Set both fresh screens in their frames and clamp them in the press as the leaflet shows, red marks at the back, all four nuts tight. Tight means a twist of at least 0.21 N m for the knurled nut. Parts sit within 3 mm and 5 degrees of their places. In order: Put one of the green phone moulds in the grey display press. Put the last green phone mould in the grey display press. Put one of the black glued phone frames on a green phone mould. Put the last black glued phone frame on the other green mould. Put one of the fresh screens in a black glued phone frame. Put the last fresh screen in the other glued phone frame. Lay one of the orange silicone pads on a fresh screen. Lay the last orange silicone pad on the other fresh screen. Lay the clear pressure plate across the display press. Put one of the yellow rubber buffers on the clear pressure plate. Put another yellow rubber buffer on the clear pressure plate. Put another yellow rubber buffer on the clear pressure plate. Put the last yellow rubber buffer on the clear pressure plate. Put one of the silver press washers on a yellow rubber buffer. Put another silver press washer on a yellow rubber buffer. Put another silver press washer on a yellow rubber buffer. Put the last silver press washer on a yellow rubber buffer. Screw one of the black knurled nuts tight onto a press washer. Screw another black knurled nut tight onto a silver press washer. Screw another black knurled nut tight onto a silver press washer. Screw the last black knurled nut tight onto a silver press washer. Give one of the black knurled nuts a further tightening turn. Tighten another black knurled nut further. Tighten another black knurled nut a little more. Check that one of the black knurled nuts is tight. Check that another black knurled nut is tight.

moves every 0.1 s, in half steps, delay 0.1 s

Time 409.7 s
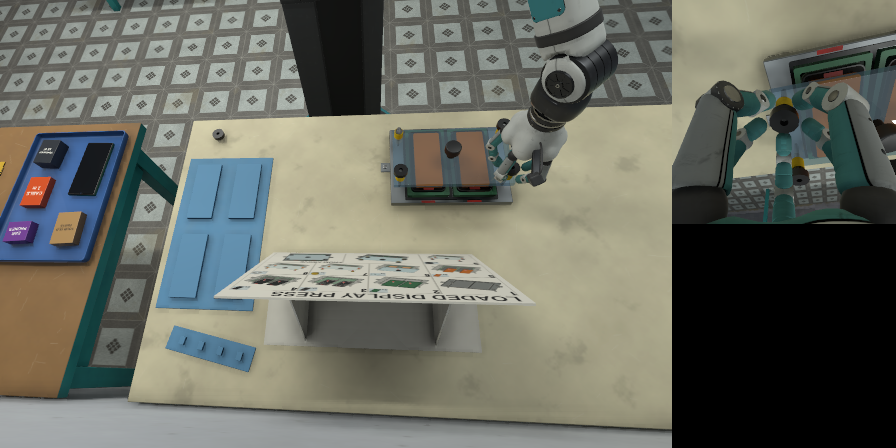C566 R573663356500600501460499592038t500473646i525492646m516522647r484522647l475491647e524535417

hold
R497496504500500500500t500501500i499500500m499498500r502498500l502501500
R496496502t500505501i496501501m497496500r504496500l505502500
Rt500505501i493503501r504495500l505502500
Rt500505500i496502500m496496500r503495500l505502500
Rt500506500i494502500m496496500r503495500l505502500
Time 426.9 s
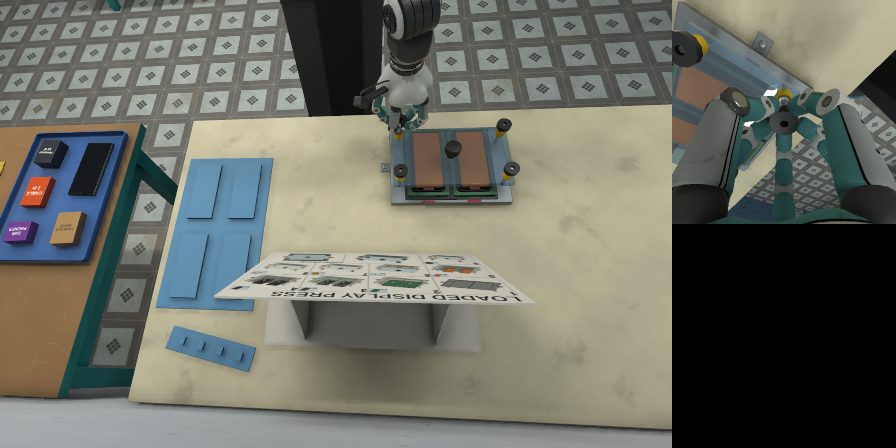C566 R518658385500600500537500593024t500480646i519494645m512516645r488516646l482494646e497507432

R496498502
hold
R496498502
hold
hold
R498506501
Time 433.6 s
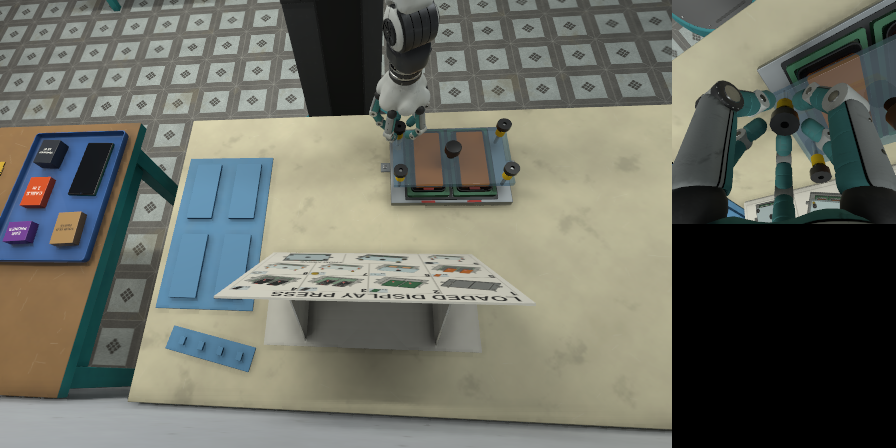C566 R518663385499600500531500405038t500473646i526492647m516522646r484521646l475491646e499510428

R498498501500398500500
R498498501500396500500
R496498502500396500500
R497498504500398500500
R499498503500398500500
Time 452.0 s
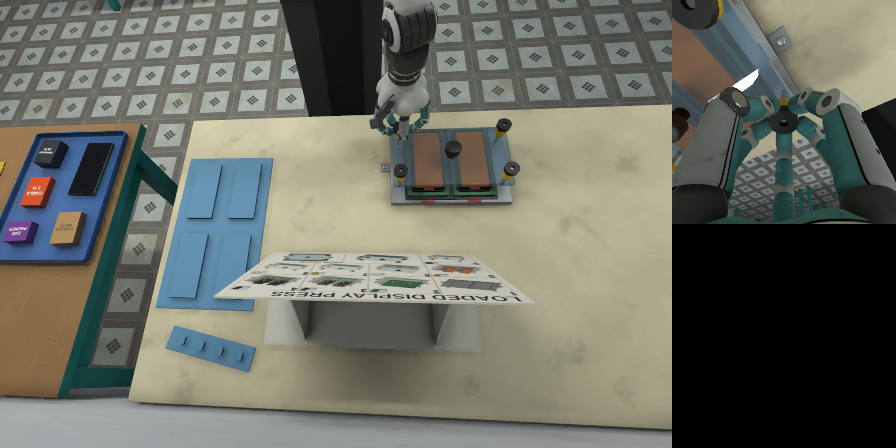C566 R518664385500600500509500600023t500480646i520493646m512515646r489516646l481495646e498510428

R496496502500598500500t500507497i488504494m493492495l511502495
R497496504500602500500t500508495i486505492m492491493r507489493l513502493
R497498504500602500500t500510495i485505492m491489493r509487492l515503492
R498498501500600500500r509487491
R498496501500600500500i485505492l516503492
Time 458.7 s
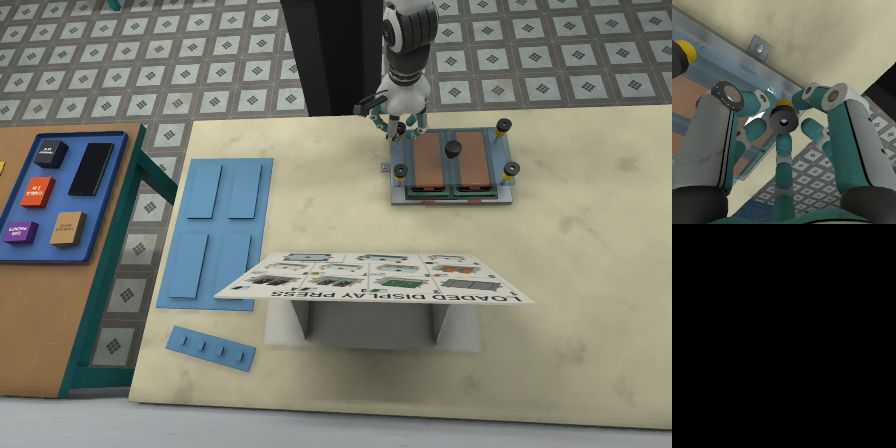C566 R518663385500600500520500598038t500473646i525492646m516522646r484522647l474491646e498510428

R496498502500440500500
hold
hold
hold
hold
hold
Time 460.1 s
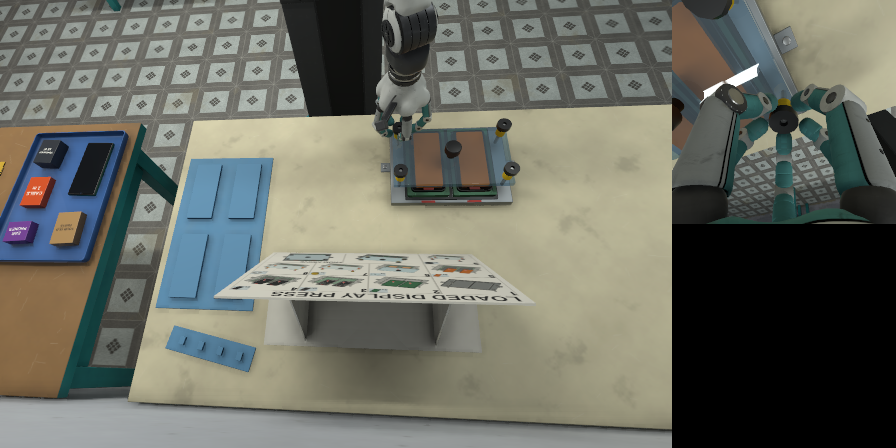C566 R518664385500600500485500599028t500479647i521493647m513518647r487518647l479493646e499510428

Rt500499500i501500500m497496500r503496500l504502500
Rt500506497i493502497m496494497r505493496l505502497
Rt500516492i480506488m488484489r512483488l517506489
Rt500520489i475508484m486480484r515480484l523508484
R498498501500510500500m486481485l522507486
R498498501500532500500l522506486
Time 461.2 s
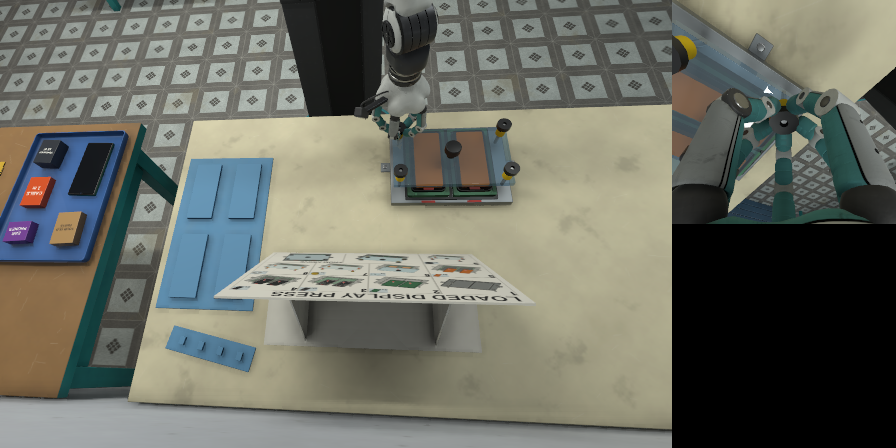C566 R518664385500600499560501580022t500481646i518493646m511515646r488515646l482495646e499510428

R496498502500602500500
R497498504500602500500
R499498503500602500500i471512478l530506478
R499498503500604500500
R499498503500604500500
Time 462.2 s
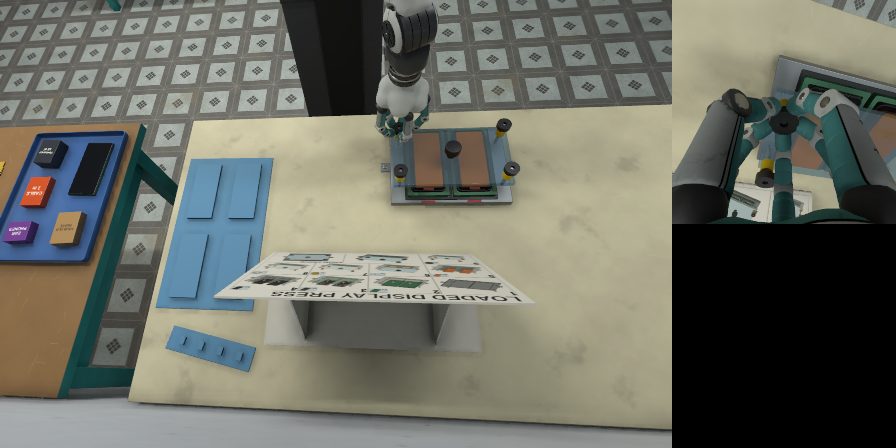C566 R518664385499600500552500415022t500481646i518493646m511515646r488515646l482495645e499511428

R499498503500602500500
R498498501500602500500
R498498501500602500500
R499498503499604498500
R499498503499604498500
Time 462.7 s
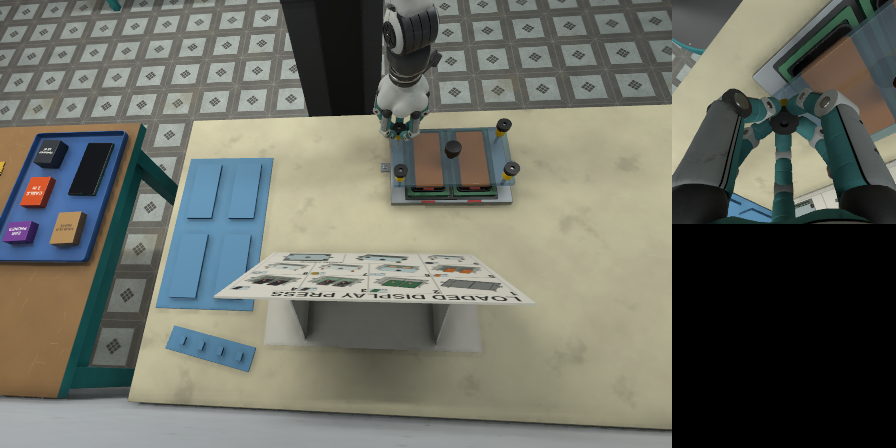C566 R518664385499600501469500405022t500481646i518493646m511515646r488515646l482495645e499511428

R498498501500604500500
R498498501500602500500
R499498503500602500500
R499498503500604500500i471514478r522475477l531504478
R498498501500604500500
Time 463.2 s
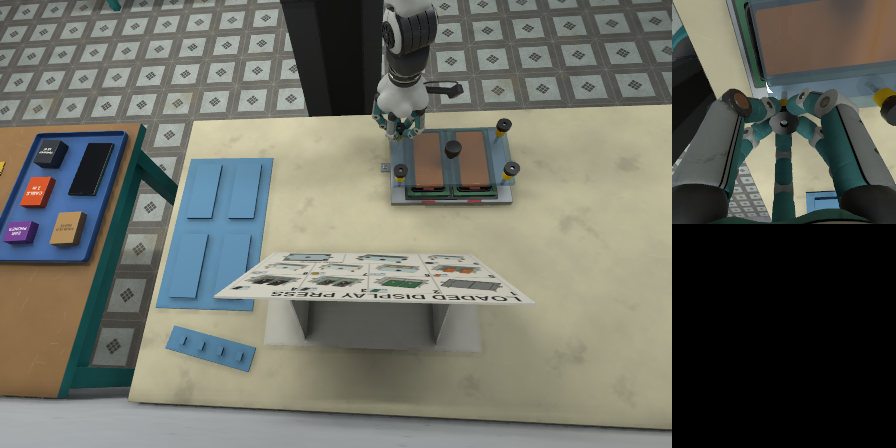C566 R518664385500600501404500472022t500481646i518493646m511515646r488515646l482495645e499511427

R498498501500602500500
R498498501500602500500
R498498501500594500500
R496498502498566501500i472516478r521475477l531503479
R497498504498536501500
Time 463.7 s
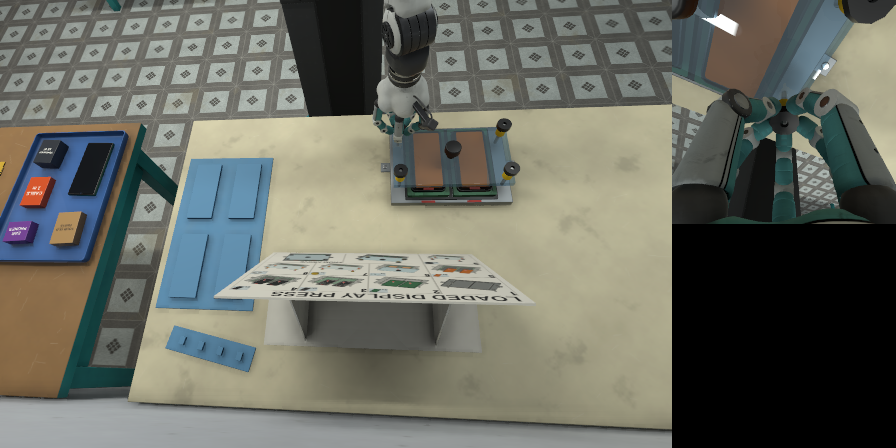C566 R518664385500600501419500558022t500481646i518493646m511515646r489516646l482495645e499511428

R499498503500514500500
hold
hold
R496498502499514498500m479475477l531502479
R496498502499526498500
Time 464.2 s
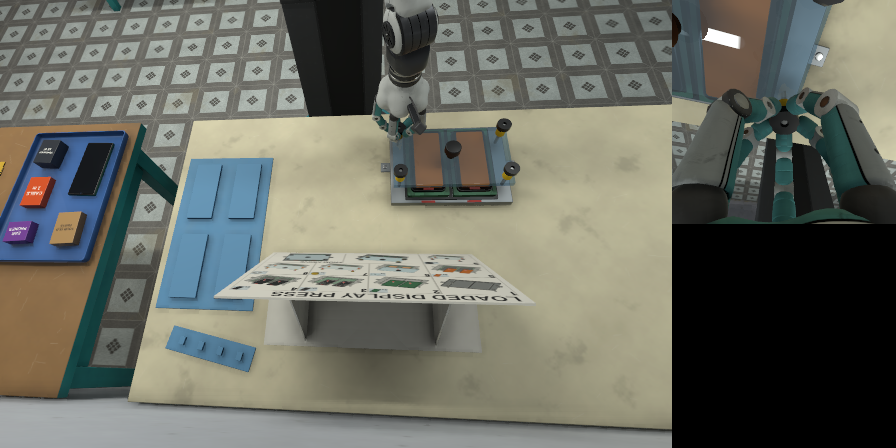C566 R518664385500600500426500567022t500481646i518493646m512515646r489516646l482495645e499511428

R496498502500524500500
R496498502500516500500
R498498501500508500500
hold
Ri472517479l531501479
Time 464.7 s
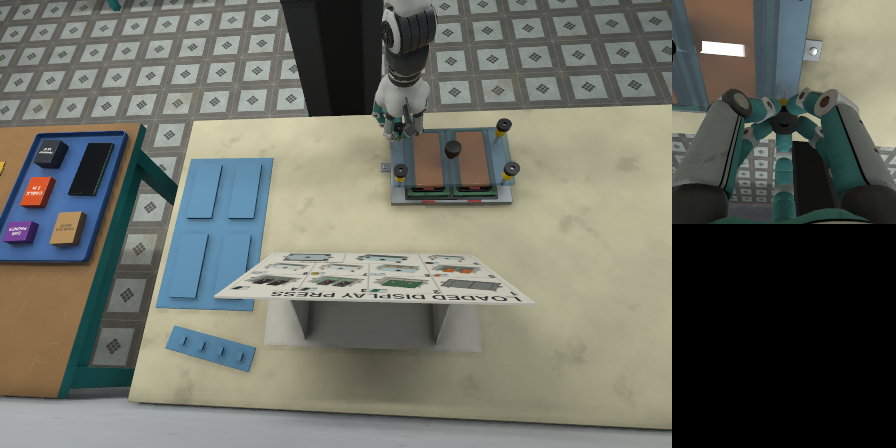C566 R518664385500600500437500577022t500481646i518493646m511515646r489515646l482494645e499511428

hold
Rt500518490i477510485m484480484r517480484l525501485
R496498502500500500500t500506497i492505496m494493496r506493496l509501496
R496498502500496500500t500499500i499500500m501500500r500501500l500501500
R496498502500494500500i501500500l499500500
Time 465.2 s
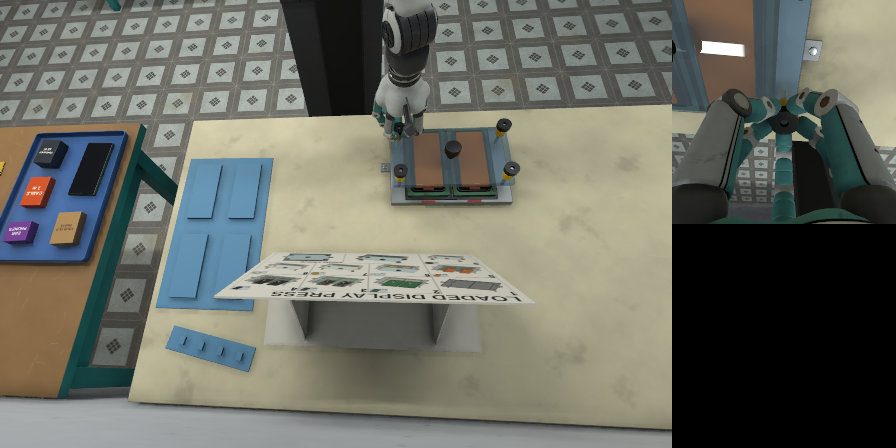C566 R518664385500600500436500577023t500480647i519493646m512516646r488516647l482494646e499511428

R499498503500490500500t500500499m500500499r500500499
R499498503500476500500t500500499i501500499m500500499r500500499l500499499
R496498502500456500500t500498499i502500499m501502499r499502499l498499499
R496498502500428500500t500494500i506499500m504505500r497505500l494498500
R499498503500406500500t500494500i505499500r497506500l493498500
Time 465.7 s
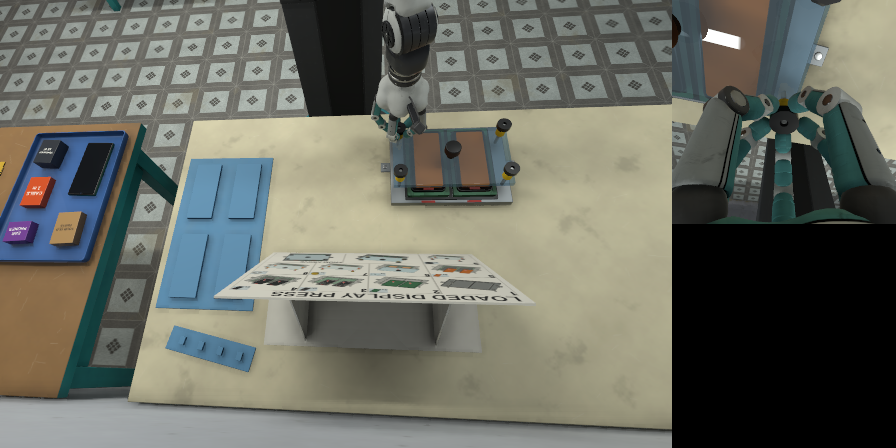C566 R518664385500600500418500557029t500477646i521492646m513518646r486518646l479493646e499511428

R499498503500396500500r498504501l496498501
R498500501500394500500t500499500r500501500
R498500501500394500500
R498498501502394499500
R499496503502394499500l500501500
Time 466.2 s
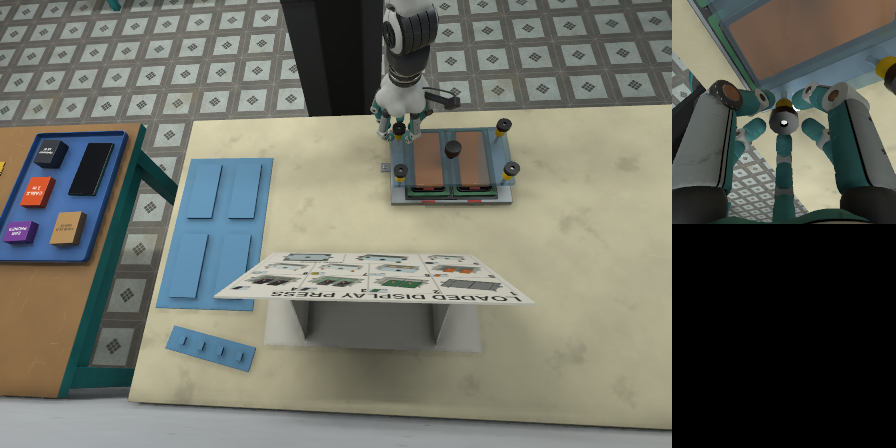C566 R518664385500600500407500463039t500473646i525491646m516522646r484522646l474491647e499511427

R497498504499396498500
R496498502499396498500
R498498501500394500500
R498498501500394500500
R499500503500394500500
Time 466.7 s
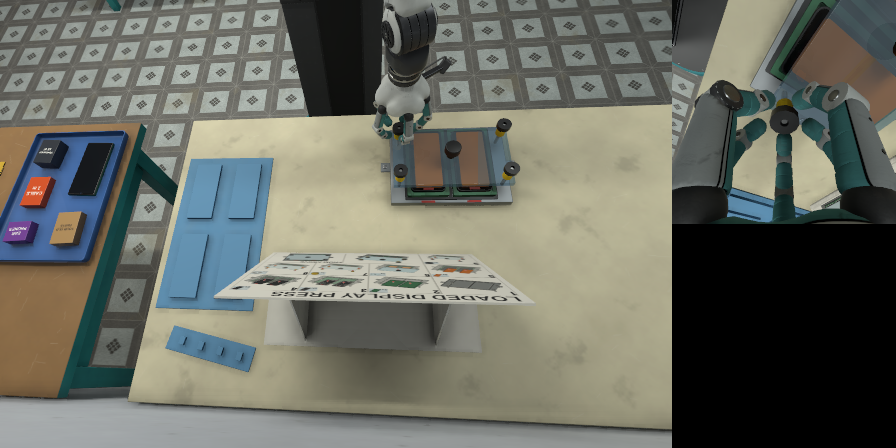C566 R518664385500600500481500402039t500473646i526491646m516522646r484522646l474492647e499511428

R499498503500394500500
R498498501500394500500
R498498501500396500500
R496498502500396500500
R497498504500394500500
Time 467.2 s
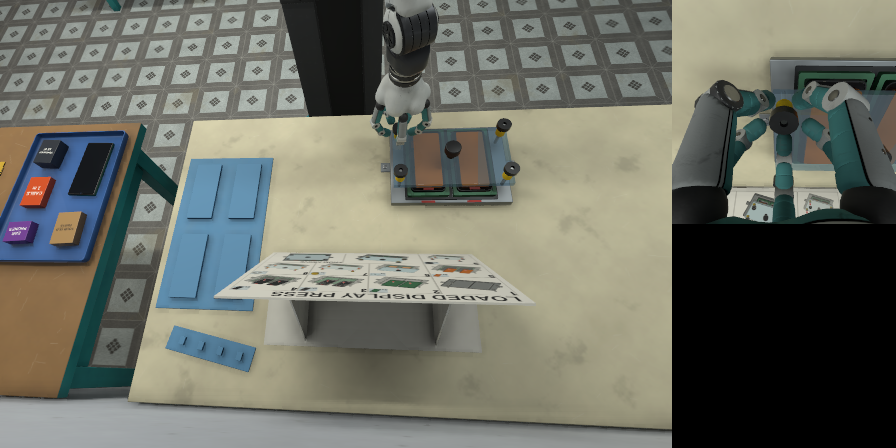C566 R518664385500600500579500438039t500473646i526491646m516522646r484522646l474492647e499511428

R499498503500394500500
R498498501500394500500
R498498501500402500500
R498498501500440500500
R499498503500478500500
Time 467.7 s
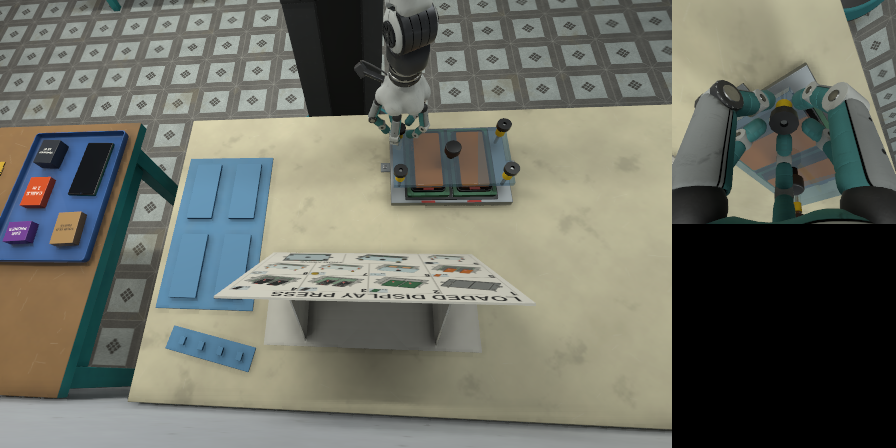C566 R518664385500600500599500517039t500473646i526491646m516522646r484522646l474492647e499511428

hold
hold
Rt500501500m499499500r501499500l502500500
Rt500505500i496502500m497496500r503496500l505501500
R496500502t500508500i493503500m495494500r505493500l508502500
Rt500510500i490504500m494492500r506492500l510503500
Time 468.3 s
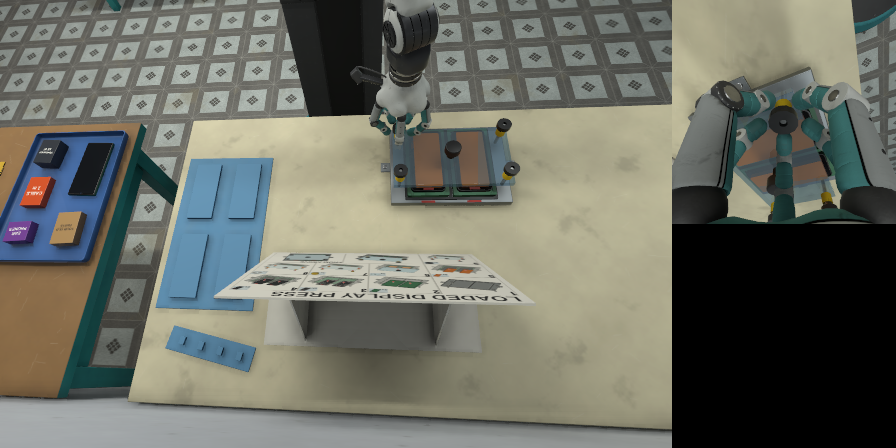C566 R518664385499600500598501521034t500475646i524492646m515520647r486520647l476492647e499511428

Rt500503499i496501498m497496498r503496498l506502498
Rt500509494i488504492m491488491r509488491l514505491
Rt500518488i477507484m485479482r515478482l525508482
Rt500522485i473509480m482475478r518474477l529510477
Rt500521487i474509482m483476480r517475479l528510479
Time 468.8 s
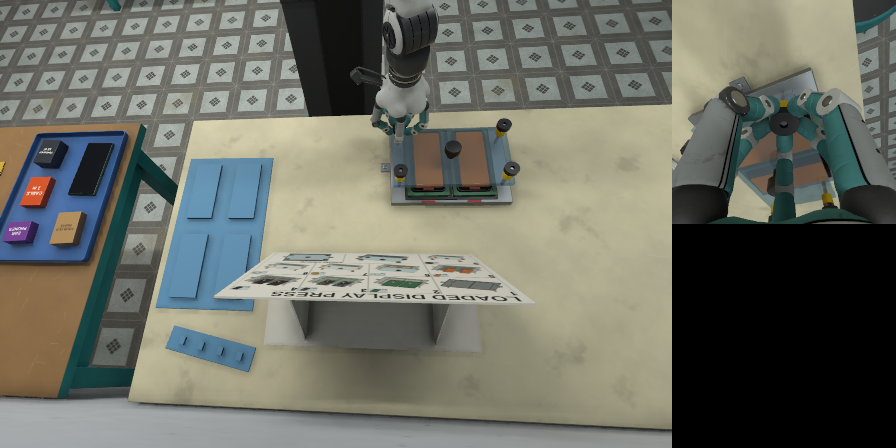C566 R518665385499600500598501521023t500480645i518494644m511516645r489516645l482494645e499511427

R498494501499506498500t500515491i481507488m488481487r512481486l521508486
R499494503499514498500t500514492i483506490m489483488r511482488l519507488
R499494503500524500500
R498494501500532500500r510481488
R498494501500534500500i484508489r509480487l520505487
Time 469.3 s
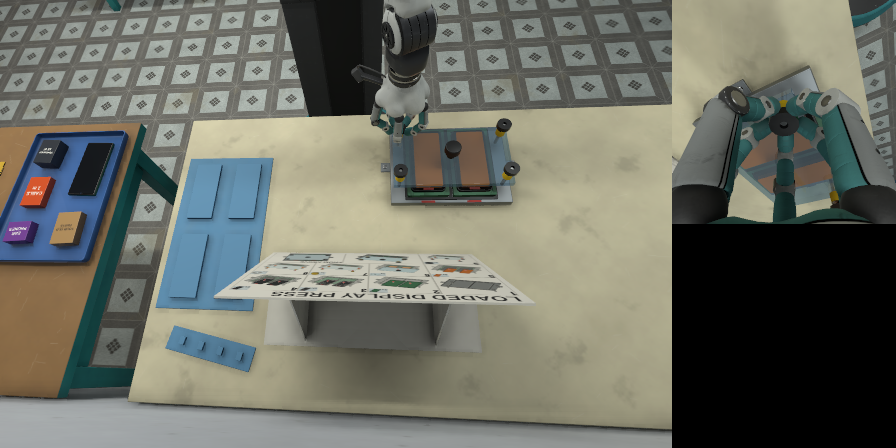C566 R518665385500600500600500508023t500480645i517492645m512515645r491517645l482495645e499511427

R499494503500528500500t500516491i481510487m484482486r510477485l523504485
R497494504500516500500t500518489i478512484m482481483r510474482l526504483
Rt500520487i476514482m480479480r512472479l529504480
hold
Ri477515482r511472480
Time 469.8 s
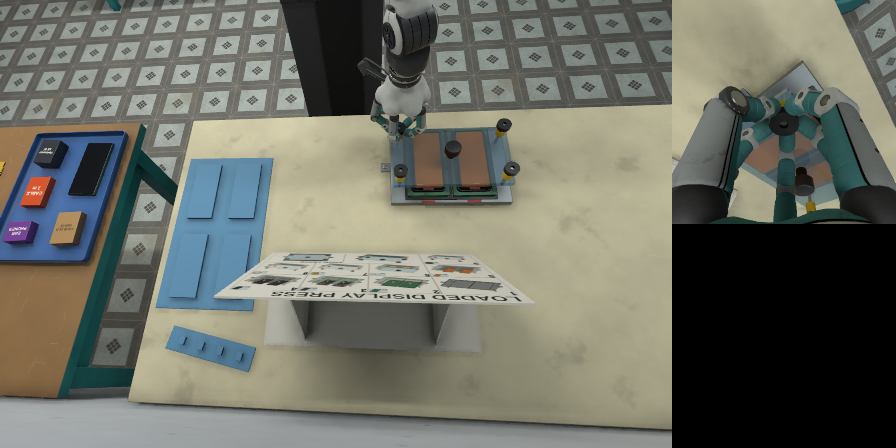C566 R518665385500600500600500492022t500481645i517492644m513514645r492517645l482496645e499511427

R498494501500508500500r510471479l529503480
R498494501500542500500
R498494501498580501500
R496494502498598501500i477515482m480480481r510471479l530503480
R496494502499594498500
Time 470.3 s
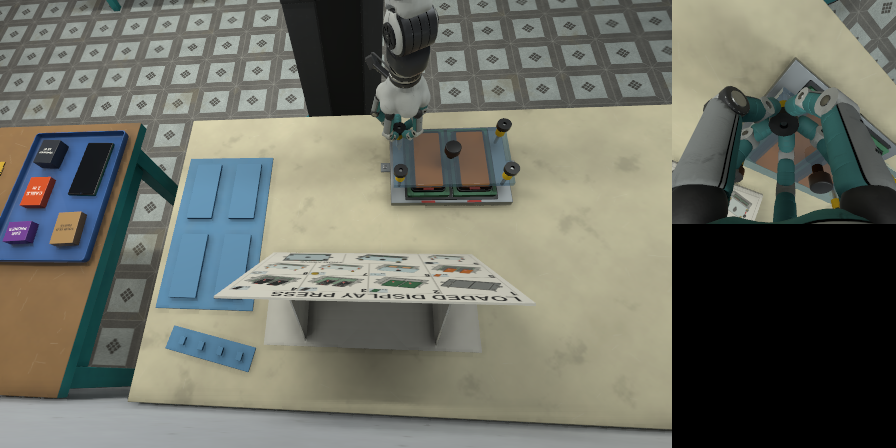C566 R518665385499600500589501454022t500481645i517492644m512514645r491517645l482495645e499511427

R496494502499570498500
R496494502500542500500i478518482m479481481r508469479l530500480
R499494503500520500500i479521482m476483481r505467479l531497479
Ri480523482r503466479l531494479
hold
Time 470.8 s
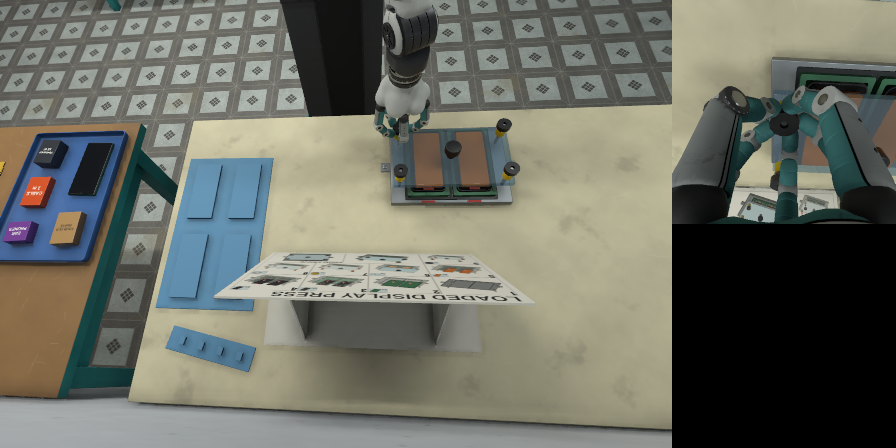C566 R518665385500600500560500420022t500481644i516489644m515512644r494519645l482499645e499511427

Rt501519488i481525482m474485481r503465478l532493479
R496494502500508500500t501519488i481526481r502465478l532492478
R496494502500534500500t501519488m473486481l533491478
R499494503500556500500t501519488i481527481r503464477l533490478
R499494503500552500500t501519488i481529480m470487480r511472479l532488479
R499494503500538500500t501519488m468488480l533485479
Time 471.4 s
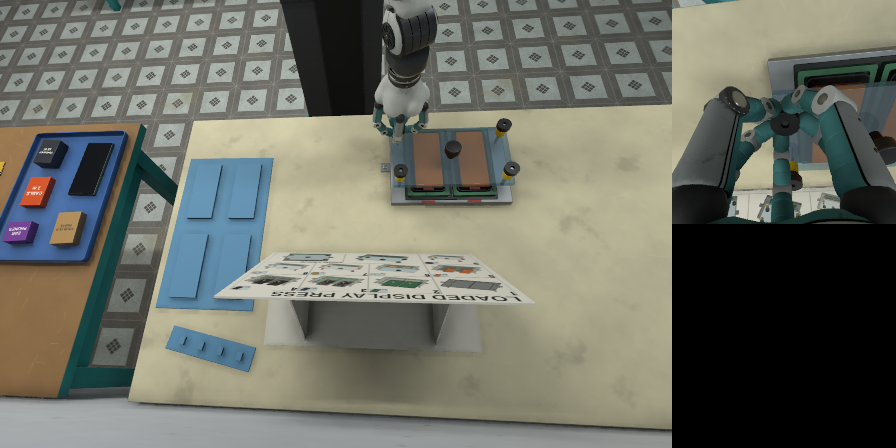C566 R517665386499600501537501407022t500483644i515488644m518511645r485510644l485495644e499511427

R502494499499522498500t501517490m465488479r515476480l529490481
Ri479511483m477478479r522495489l518517485
Ri479503485m481478480r523500493
Rr522501493l515518486
hold
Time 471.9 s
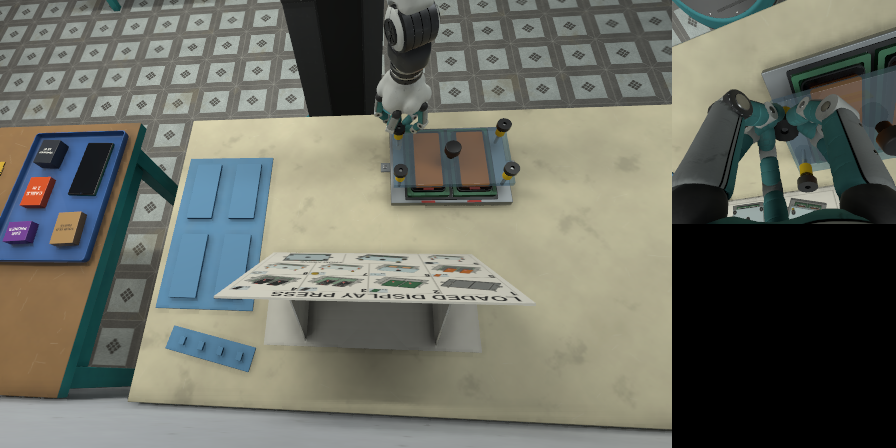C566 R518664387499600501528501404017t500487642i513499642m515512645r483494636l493487640e499511428

Rt500510494i484503489m484484486r515497494l514510490
Rt500503498i494502497m494495496r505499498l505505497
R495496487t500500499i500501500m500502501r500499500l501500500
R495494487t500500499i501501499m500502500r500501500l501501499
R497494490t500500499m499503500l500502499
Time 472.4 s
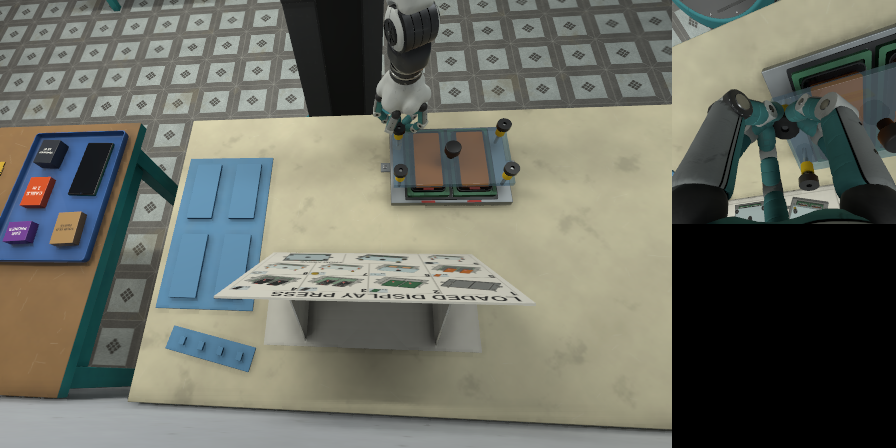C566 R518664386499600501528501404020t500485643i516496644m518511645r482495636l491484641e499510428

R496486493497496499500t500500499i498503498r500501500
R497478495497490499500t500499499i500503498m499504500r499502500l498502500
R498472496500480500500t500493500i505500500m501508500r496510504l492500502
R497474499500466500500t500490502i509496502m501510501r497517507l488499503
R498484501500438500500t500490503i510495503r500520508l487504504
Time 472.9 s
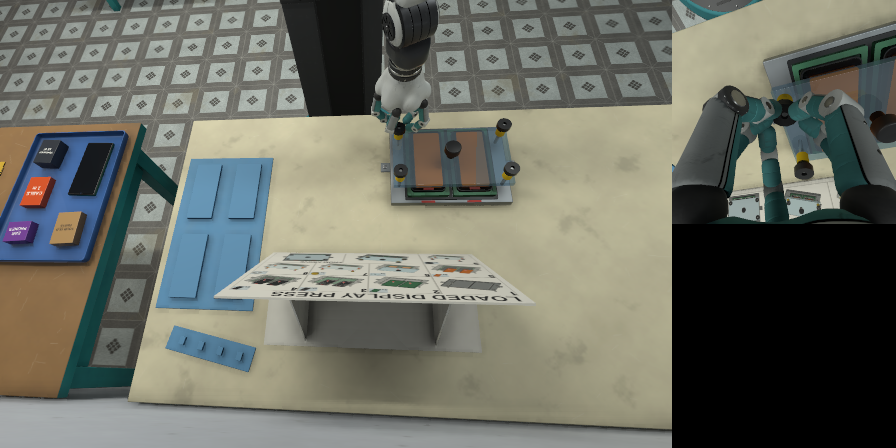C566 R518659385500600500538501408028t500479643i520497643m518517645r480501638l486485642e497508431

R499492503500412500500t500494502i507496502m500505501r501517506l489505503
R499498503500400500500t500496502i504497502r502512504
R499500503500398500500r502507502l495502501
R496498502500398500500r501504501l497501501
R496498502500398500500
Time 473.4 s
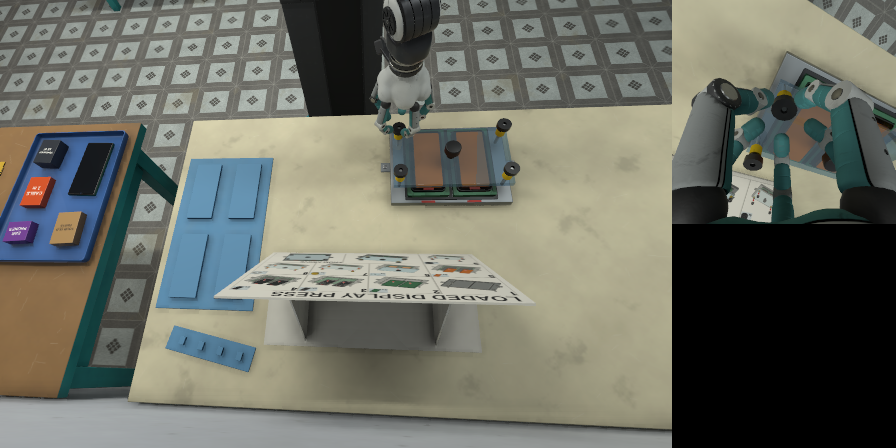C566 R518658385500600500597500477043t500470647i529491646m518524646r482523646l472490646e497507432

R499498503500396500500
R499498503500396500500r500501500
R498498501500398500500
R496498502500398500500
R497498504499398498500
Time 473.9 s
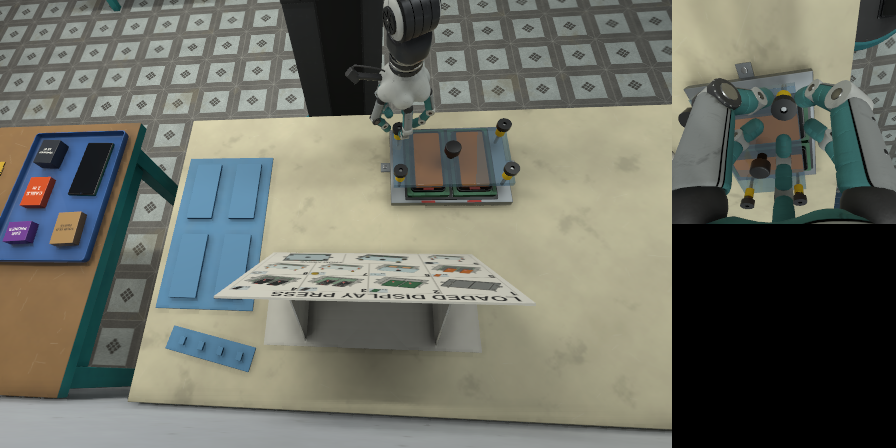C566 R518658385500600500580500560044t500470647i529491647m518524646r482524646l471490647e497507432

R499498503499398498500
R498498501500398500500
R498498501500398500500
R498498501500414500500
R497498504500454500500
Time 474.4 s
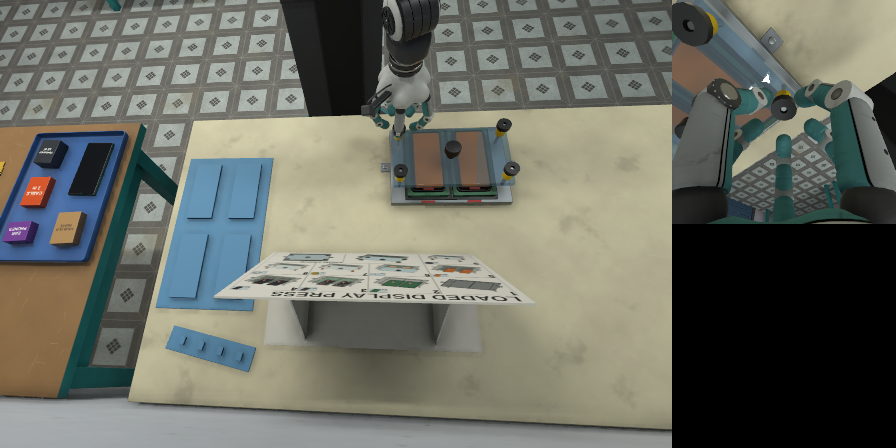C566 R518658385500600500497500600044t500470647i529491647m518524646r482524646l471490647e497507432

hold
R498498501
R498498501499500498500
hold
hold
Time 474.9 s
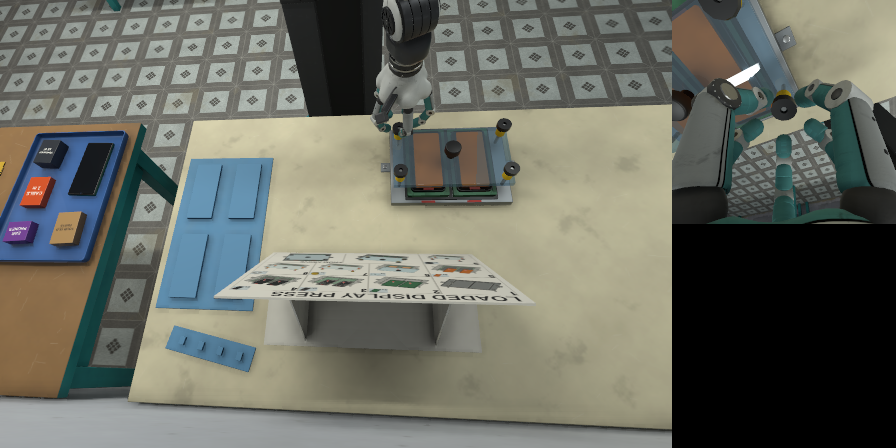C566 R518658385501600500484500599044t500470647i529491647m518524646r482524646l471490647e496507432

R511492494500498500500
R525486487
R542486480500494500500
R554488474500492500500
R568488466500490500500
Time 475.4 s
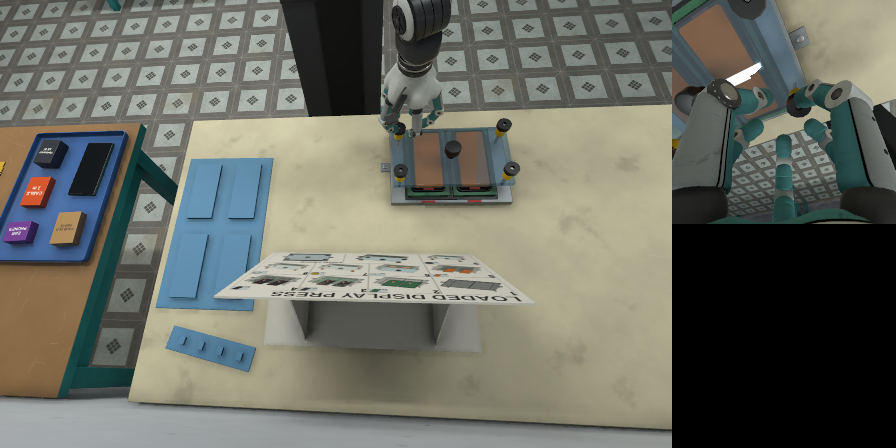C566 R527656381500600500480500598044t500470647i529491647m518524646r482524646l471490647e500509431

R578488459500490500500
R583492456500490500500
R586494457499488498500
R584496458499488498500
R582500459499488498500
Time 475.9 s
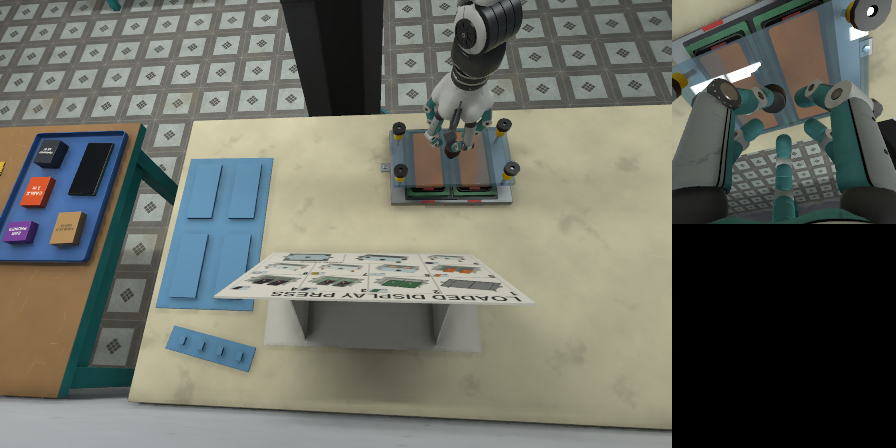C566 R548654370500600500471500596044t500470647i529491647m518524646r482524646l471490647e511517426

R580506459499490498500
R575510462499490498500
R565514465499492498500
R553518472499492498500
R539524479
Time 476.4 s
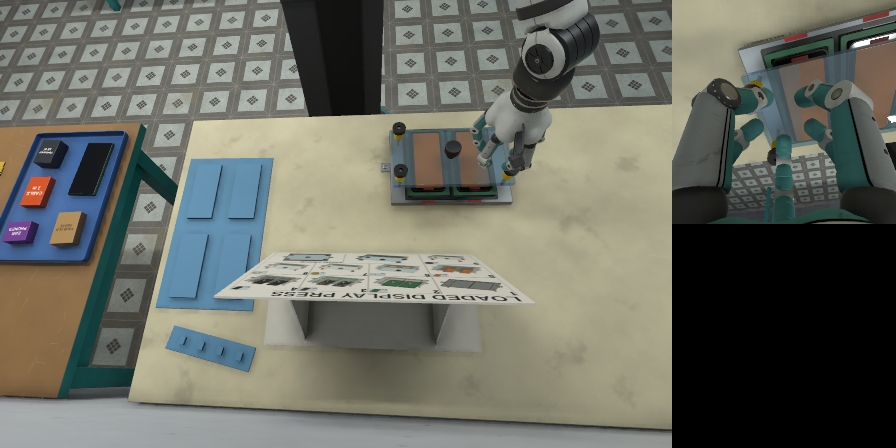C566 R568657359500600501462500593044t500470647i529491647m518524646r482524646l471490647e521529420

R526528489497496499500
R512526496
R502520499
R498508501
hold
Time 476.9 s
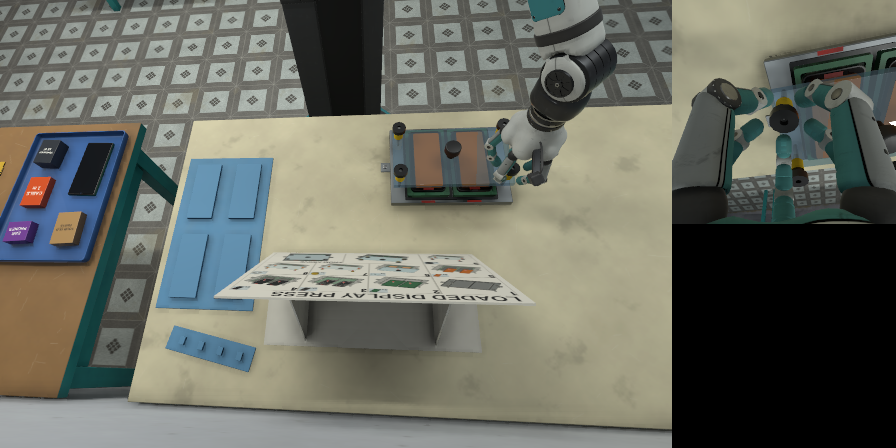C566 R573664356500600500460500592044t500470647i529491647m518524646r482524646l471490647e524535417

R499498503
hold
Rt500502500i498500500m499499500r501499500l501501500
R496496502t500506500i495501500m497497500r503496500l505502500
R496494502500504500500t500509500i492503500m495494500r505493500l508503500
R498496501500522500500t500511500i490504500m494492500r506492500l510503500
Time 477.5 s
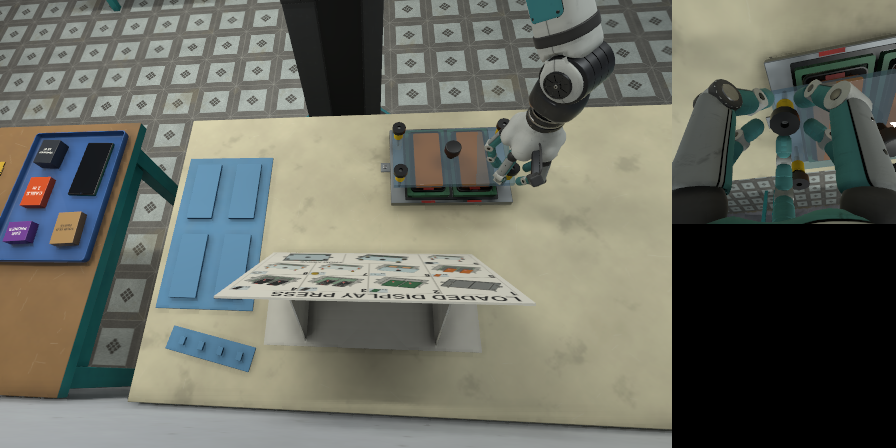C566 R573664356500600499460501592039t500473647i526491647m516522646r483522647l473491647e524535417

R498498501500546500500t500506500i490504500m493491500r507491500l511503500
R496498502500572500500t500503500i495502500m497496500r503496500l505502500
R497498504500592500500t500503499i497501499m499499499r501498499l502501499
R497500504500602500500t500511495i486505492m492490493r508489492l513504492
R499500503500604500500t500519489i475510483m485480485r515479484l525507484
